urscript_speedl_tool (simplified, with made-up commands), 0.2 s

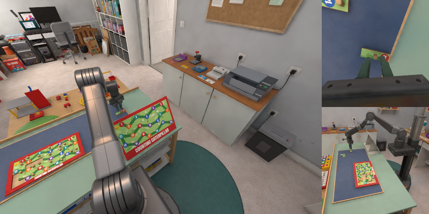R -347 725 748, 0 100 0, 53 0 85, 25. Base. Head -38 44. Camera 1544, 0 69 73, 100 0 0

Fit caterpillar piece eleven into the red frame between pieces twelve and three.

speedl(in_tool([-0.001, 0.000, 0.033, 0.00, 0.00, 0.00]), a=5)
rq_move(198)
set_base([0.000, 0.000, 0.00])
set_head([0.00, 0.00])
